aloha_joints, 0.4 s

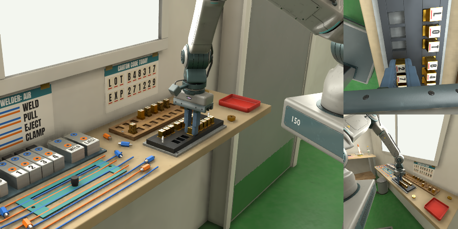R joints 13 54 -41 120 70 35 45, 350 -308 795, 1 0 -100, 48 -88 0, 15. Torso joints 546. Base. Camera 930 763 1329, -40 -84 -37, -91 42 3
[0.231, 0.934, -0.713, 2.101, 1.216, 0.606, 0.792, 0.14, 0.546, 0.000, 0.000, 0.000]

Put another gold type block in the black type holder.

[0.232, 0.937, -0.711, 2.099, 1.219, 0.604, 0.789, 0.26, 0.546, 0.000, 0.000, 0.000]
